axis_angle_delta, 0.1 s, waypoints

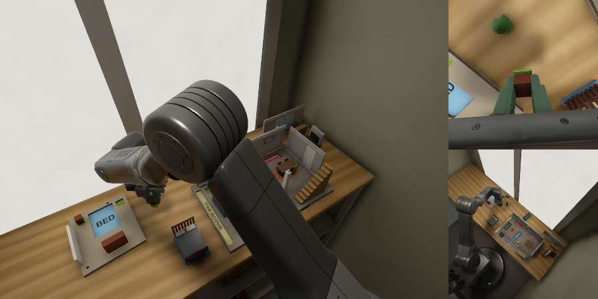R 622 177 78, 1 0 -100, -61 -79 0, 19. Base. Camera 123 221 731, 60 -38 -70, -55 -84 -2

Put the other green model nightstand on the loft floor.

position: 5.9 5.5 0.8; rotation: 0.00 0.01 1.00 21.9; gripper: 1.1
base: 0.0 0.0 0.0
